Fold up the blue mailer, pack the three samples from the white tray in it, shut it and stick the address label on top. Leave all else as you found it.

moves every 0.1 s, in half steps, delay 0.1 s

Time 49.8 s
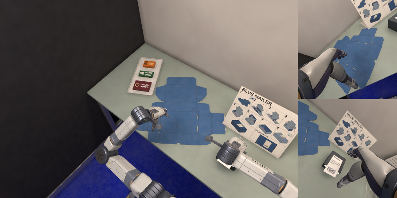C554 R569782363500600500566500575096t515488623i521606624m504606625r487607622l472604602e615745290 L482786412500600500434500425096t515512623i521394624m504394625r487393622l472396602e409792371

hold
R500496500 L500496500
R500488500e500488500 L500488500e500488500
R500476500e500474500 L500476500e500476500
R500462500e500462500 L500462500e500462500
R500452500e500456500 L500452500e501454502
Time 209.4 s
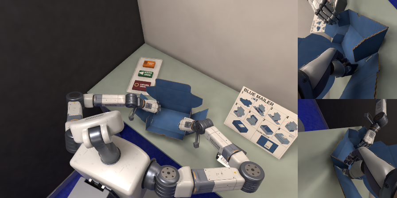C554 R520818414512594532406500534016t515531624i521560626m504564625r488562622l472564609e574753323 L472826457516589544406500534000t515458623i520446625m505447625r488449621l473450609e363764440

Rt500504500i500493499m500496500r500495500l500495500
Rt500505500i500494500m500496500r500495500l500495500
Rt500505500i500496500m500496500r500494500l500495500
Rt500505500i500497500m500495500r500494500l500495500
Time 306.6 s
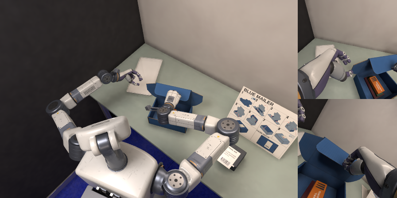C554 R503787452520582553529443577000t515543624i524550625m506551625r490541560l479540555e560745370 L452781484570567474465500406026t515474624i524433625m506432625r490460566l478461560e345755421

R499496496498500501500t502512496i498494498l500501498
R494470480483500506500t502513495i498493497m499495497r500501498
R490448470475500509500t502514495m499494497e508454497
R488438467472500511500t502515494i498492497r500501498l500500499e508444497
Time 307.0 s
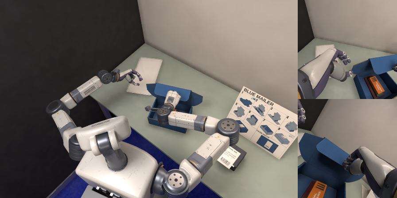C554 R503784449518585549530448580000t515544624i524550625m506551624r490542558l478541553e561744370 L452781484570567474465500406026t515474624i524433625m506432625r490460566l478461560e345755421

R489430469470500510500l500501499
R489428472469500511500l500501499
R490440478475500509500r500500499
R495468489l500500499
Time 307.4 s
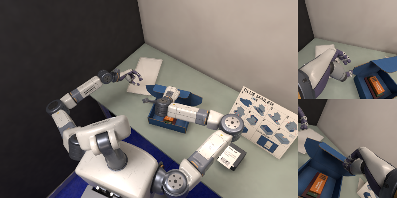C554 R500770443511594531533467588000t515545624i524550625m506551625r490543557l478542552e562733369 L452781484570567474465500406026t515474624i524433625m506432625r490460566l478461560e345755421

R501492497494500502500
hold
hold
R544510491500498512500t502514494
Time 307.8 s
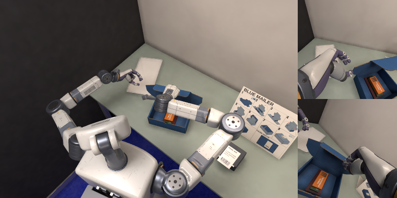C554 R500768442510596527533471590000t515545624i524550625m506551625r490543556l478542551e562731369 L452781484570567474465500406026t515474624i524433625m506432625r490460566l478461560e345755421

R591518482500496522500t501506496i499498498m500499498r500500502l501500501e579522401
R624524474498494530500t501492500i501510501m500509500r500499504l501499503e591524365
R627522472498494530500t500483501i500516501m500516501r500499506l501497506e578524359
R621524474499494532500t500483502i501514501r500499504l501498506e560524361
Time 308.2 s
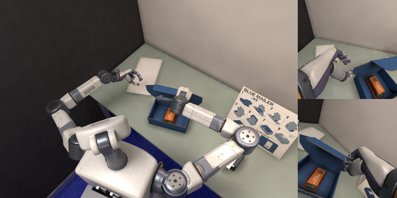C554 R520772437492596526535478591006t515538623i524558626m506559625r490542560l478540554e577735347 L452781484570567474465500406026t515474624i524433625m506432625r490460566l478461560e345755421

R616524480499494532500i499509499e543518372
R604524492498494534500r500500502l500500502e527510399
R593526504501494538500l500500502
R577524519503496541500i500501500r500500502
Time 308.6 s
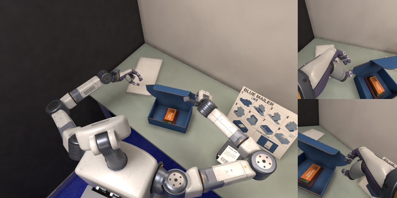C554 R540777435469592524535487593025t515527625i524567625m506567625r490541563l479539559e584738326 L451781484570567474465500406026t515474624i524433625m506432625r490460566l478461560e345755421

R559522528503496541500r500500502
R546522534503498541500
R539520539503498541500r500499501
R536520541503498541500r500499501
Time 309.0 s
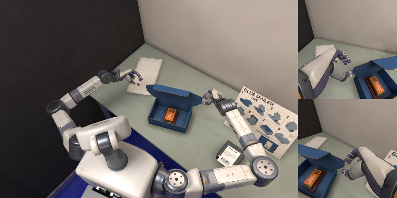C554 R549781441444579525535495593026t515526625i524567625m506567625r490541565l479539560e583742325 L451781484570567474465500406026t515474624i524433625m506432625r490460566l478461560e345755421

R534522538505498540500
R521514525505500526500
R508506509502500511500
hold
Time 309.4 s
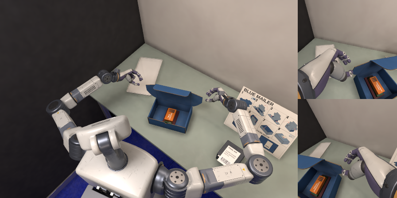C554 R554783447430566526535500594026t515526625i524567625m506567625r490540566l479539560e582749329 L452781484569567474465500406026t515474624i524433625m506432625r490460566l478461560e345755421

hold
hold
R481520508 L527524497
R462538515 L551544493
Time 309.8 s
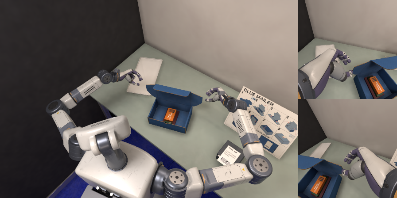C554 R552784447430567526535500594026t515526625i524567625m506567625r490540566l479539560e582749329 L453782484570567474465501406026t515474624i524433625m506432625r490460566l478461560e346756421

R456542517 L555550488498502501500
R467532515 L541538490
R472526509 L533532488
R473522506e495500515 L527528487
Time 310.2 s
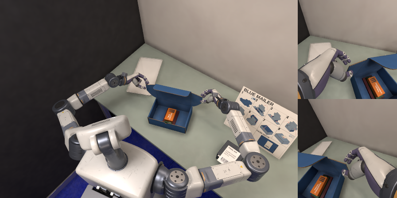C554 R546791450430567526535500594026t515526625i524567625m506567625r490540566l479539560e581751332 L461790482569567473464500407026t515474624i524433625m506432625r490460566l478461560e351760423

R483514504 L517518494
R493506504
hold
hold
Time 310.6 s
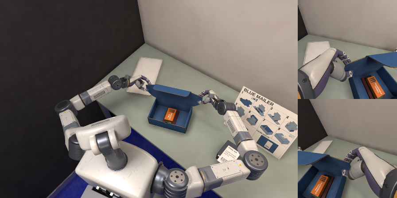C554 R543793451430567526535500594026t515526625i524567625m506567625r490540566l479539560e580751334 L464793481569567473464500407026t515474624i524433625m506432625r490460566l478461560e354761424

L499498498
Rt500506500i500496500m500495500 Lt500496500i500505500m500504500
hold
Rt500506500i500496500m500495500 Li500505500m500504500
Rt500505500i500496500m500494500 Lt500497500i500505500m500504500
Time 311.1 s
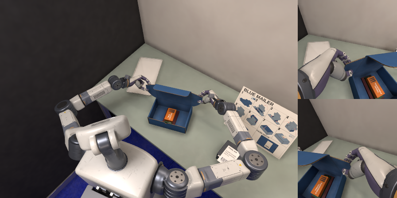C554 R543793451430567526535500594017t515531625i524564625m506563626r490540566l479539560e580751334 L464793481569567473464500407019t515470624i524437625m506436625r490460566l478461560e353761424

Rt500505500i500496500m500495500 Li500505500m500504500
Rt500505500i500496500m500494500 Lt500497500i500505500m500504500
Rt500505500i500495500m500494500 Lt500497500i500505500m500504500
Rt500505499i500495500m500494499 Lt500497500i500505500m500504500
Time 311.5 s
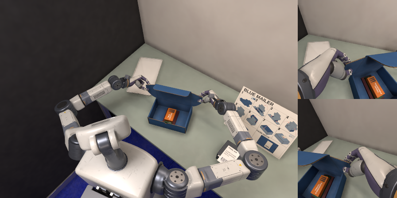C554 R543793451430567526535500594006t515537625i524559625m506557626r490540566l479539560e580751334 L464793481569567473464500407011t515467624i524443626m506441625r490460566l478461560e353761424

Rt500505499i500495500m500499499 Lt500497500i500506500m500505500
Rt500501499i500495500 Lt500497500i500503499m500505500
Rm500499499 Lt500497500i500500499m500505500
Rt501508497i499497498m500494498r500500499l500500499 Lt500496500m500504500
